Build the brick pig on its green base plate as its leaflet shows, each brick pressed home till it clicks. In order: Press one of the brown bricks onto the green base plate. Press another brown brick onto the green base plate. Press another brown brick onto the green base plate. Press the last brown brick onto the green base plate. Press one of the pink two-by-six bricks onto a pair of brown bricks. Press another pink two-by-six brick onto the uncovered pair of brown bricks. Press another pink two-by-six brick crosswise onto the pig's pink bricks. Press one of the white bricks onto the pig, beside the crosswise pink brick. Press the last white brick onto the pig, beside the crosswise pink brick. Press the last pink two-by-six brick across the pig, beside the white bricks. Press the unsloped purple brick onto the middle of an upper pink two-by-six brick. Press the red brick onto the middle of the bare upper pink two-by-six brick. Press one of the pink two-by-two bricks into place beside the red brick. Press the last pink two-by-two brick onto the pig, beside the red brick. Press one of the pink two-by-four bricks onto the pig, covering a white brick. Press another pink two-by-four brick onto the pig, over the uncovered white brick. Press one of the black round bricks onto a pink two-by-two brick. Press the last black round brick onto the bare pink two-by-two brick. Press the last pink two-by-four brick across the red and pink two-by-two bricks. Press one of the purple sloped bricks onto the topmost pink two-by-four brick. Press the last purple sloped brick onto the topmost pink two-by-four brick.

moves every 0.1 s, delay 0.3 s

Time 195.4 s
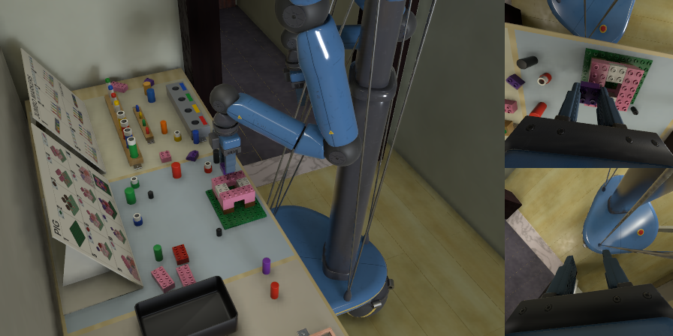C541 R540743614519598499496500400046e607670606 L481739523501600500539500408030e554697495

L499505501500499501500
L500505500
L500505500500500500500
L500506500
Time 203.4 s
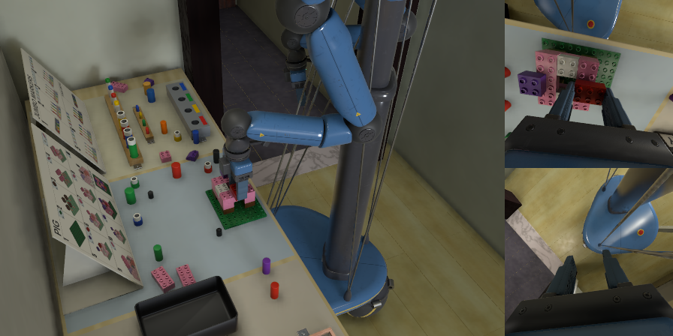C541 R540743614519598499497500400046e607670606 L489744503500600500540500408046e568691511

hold
L500506500500500500510
L500502500500500500508
L500501500
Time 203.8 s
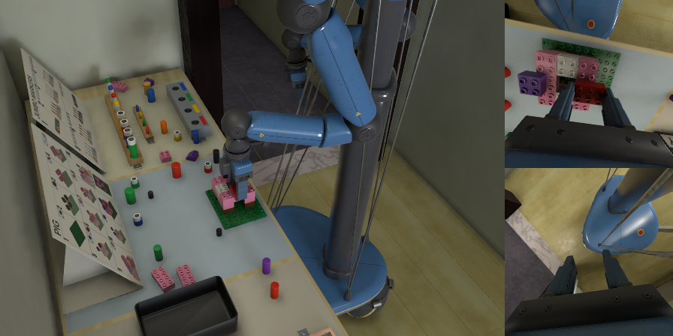C541 R540744614519598499497500400046e607670606 L489744503500600500540500408046e568691511

hold
hold
L500498500
L500487500
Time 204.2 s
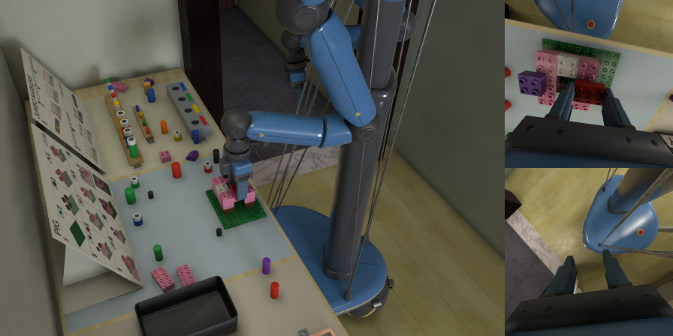C541 R540743614519598499496500400046e607670606 L489744503500600500540500408050e568691511

L497477502500500500491
L481480509500501500500
L465489517501502500500
L458496522
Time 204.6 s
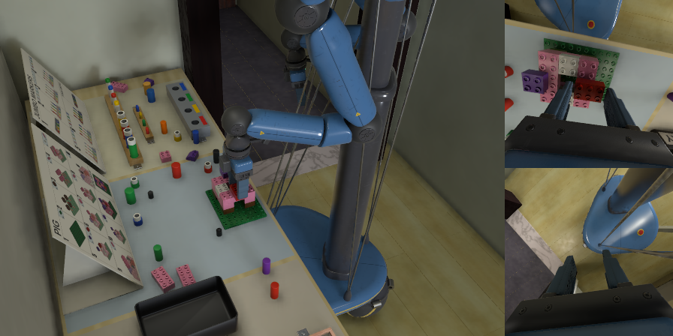C541 R540743614519598499496500400046e607670606 L489741503500600500540500408047e568691511

L459500525501501499500
L461503529501502499500
L464505531
L466506532
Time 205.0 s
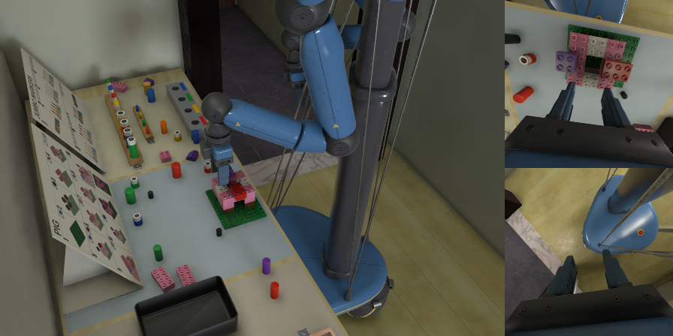C541 R540743614519598499496500400046e607670606 L474737511500600501538501408045e554698505

L467506533500501500500
L468506535500501499500
L469505536500501499500
L470507536
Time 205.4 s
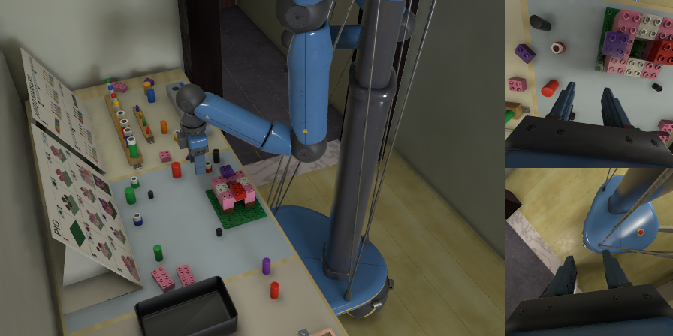C541 R540743614519598499497500400046e607670606 L458739524501600501537501407045e534702504

L471510536500500500500
L473513536
L475516536500500501500
L479518532
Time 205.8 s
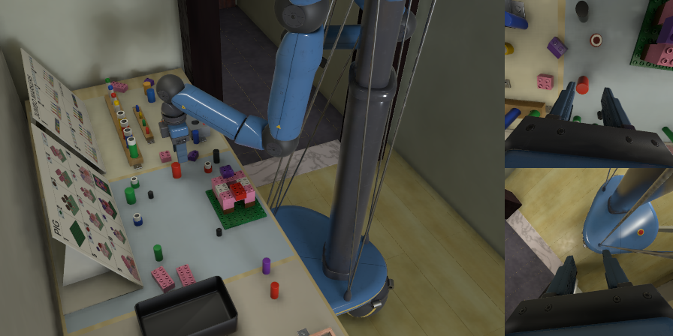C541 R540743614519598499497500400046e607670606 L444742540503600500535499406045e516702510

L483519526500499502500
L488515519
L492510512
L497506505501500501500
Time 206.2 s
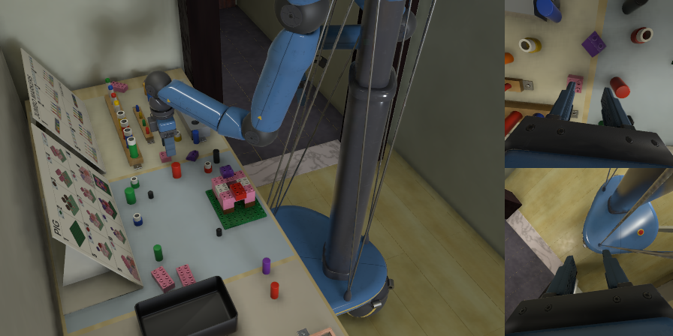C541 R540743614519598499497500400046e607670606 L433749554502600499536499407045e504699517

L499502501
hold
hold
L500510500
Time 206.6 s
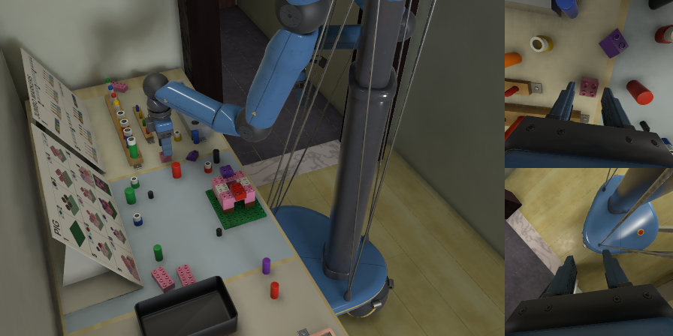C541 R540743614519598499497500400046e607670606 L430754559501600500536500407045e500698520

L500519499500500500460
L500517499500500500460
L500510500500500500460
L500504500
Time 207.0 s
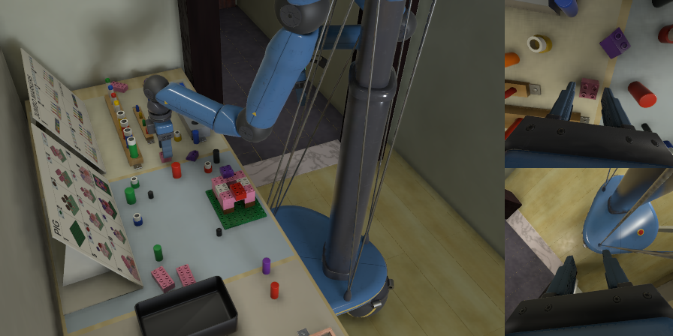C541 R540743614519598499496500400046e607670606 L430756559500600500536500407045e500698520

L500501500500500500460
L500500500500500500469
hold
hold
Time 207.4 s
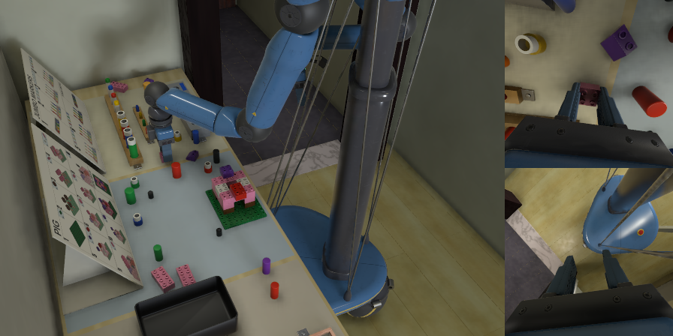C541 R540743614519598499496500400046e607670606 L430760559500600500536500407030e500698520

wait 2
L500490500
L503480498
L516473491501500501500
L530470483502500502500
L537470476503500502500
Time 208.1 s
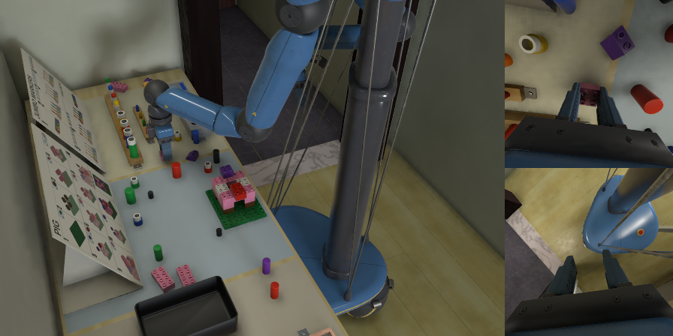C541 R540743614519598499496500400046e607670606 L430757559500600500536500407030e500698520

L538473472502500502500
L538477468501500501500
L537480466501500501500
L536482465
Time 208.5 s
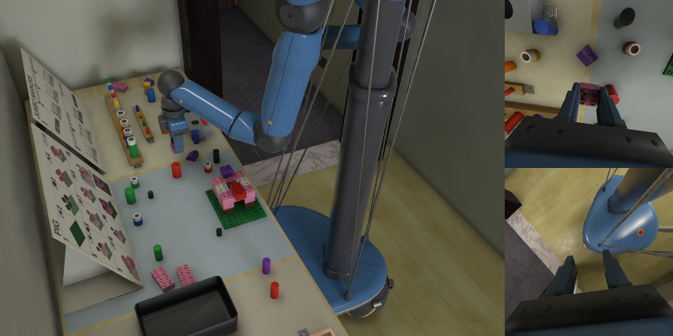C541 R540743614519598499497500400046e607670606 L443745551497600504536505407030e512701513

L537483464500500500500
L538485464
L540487464
L541492464499499499500
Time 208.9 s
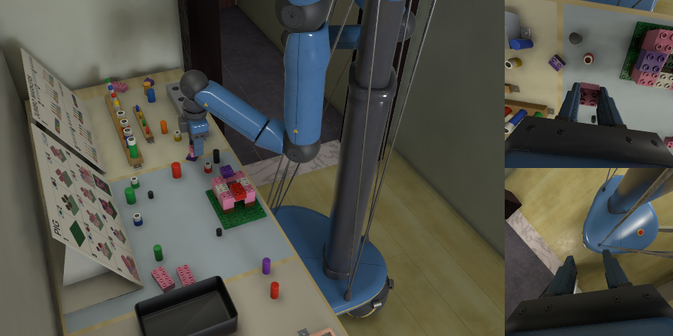C541 R540743614519598499496500400046e607670606 L459736537495600505536507407030e530702504

L542497466498498498500
L541503469497498498500
L538508473497499497500
L531510479497499497500
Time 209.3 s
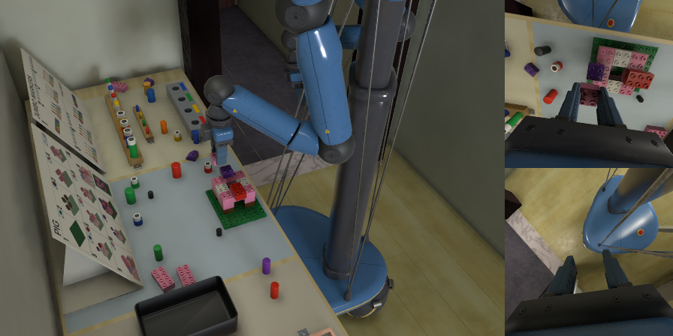C541 R540743614519598499496500400046e607670606 L477731521496600505537506407030e550698499

L523510484
L515508489499499499500
L510505494499499499500
hold
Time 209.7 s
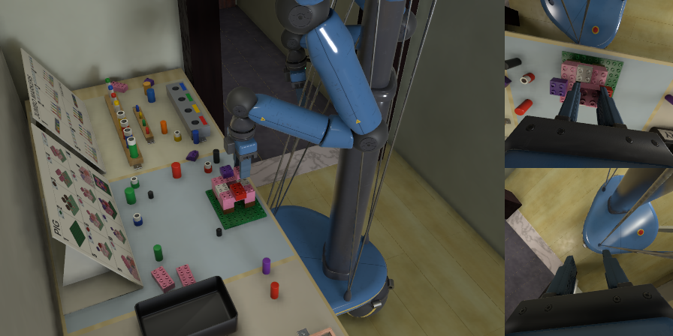C541 R540743614519598499496500400046e607670606 L493734511499600501539501408030e570690501

L501501499
hold
hold
L500502501
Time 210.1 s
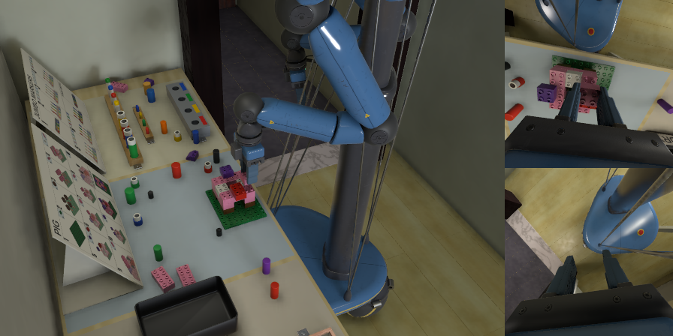C541 R540743614519598499496500400046e607670606 L496736509500600500540500408030e575687503

L501505501
L501508501
L500510500
L500510500
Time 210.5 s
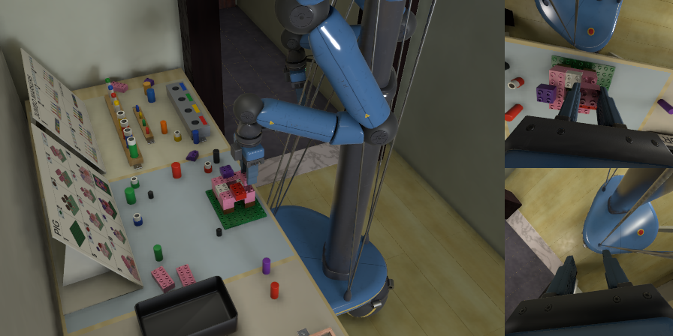C541 R540743614519598499497500400046e607670606 L496737509500600500540500408030e575687503

L499508500
L499506500
L499505500
L500505500
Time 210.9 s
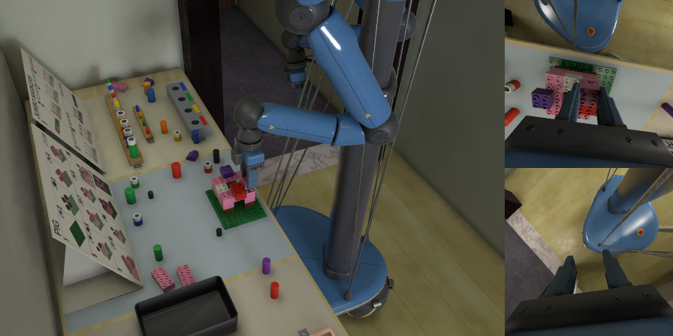C541 R540743614519598499497500400046e607670606 L496741509500600500540500408030e576686503

L500505500
L500507500
L500509500
L500510500
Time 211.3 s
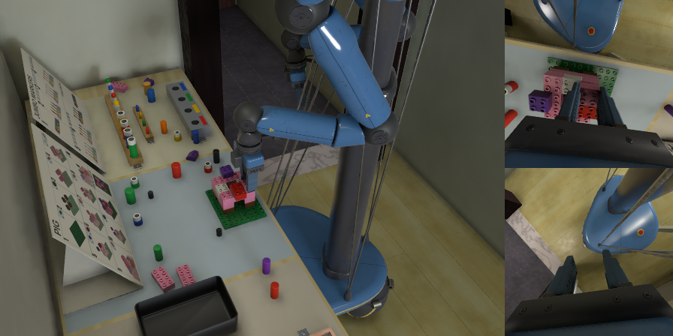C541 R540743614519598499497500400046e607670606 L496743509500600500540500408030e576686503

L500511499500500500500
L500512499
hold
hold
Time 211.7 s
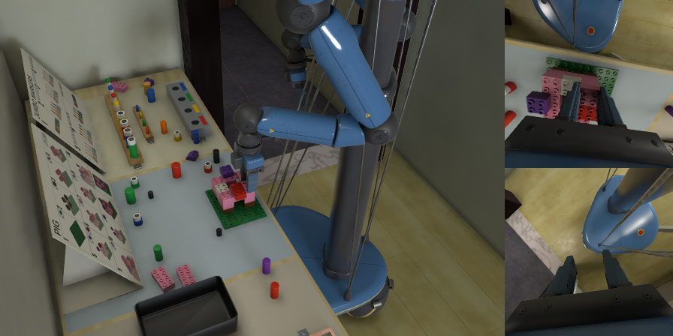C541 R540743614519598499497500400046e607670606 L496744509500600500540500408030e576686503

L500506500500500500510
L500502500500500500509
L500501500
hold
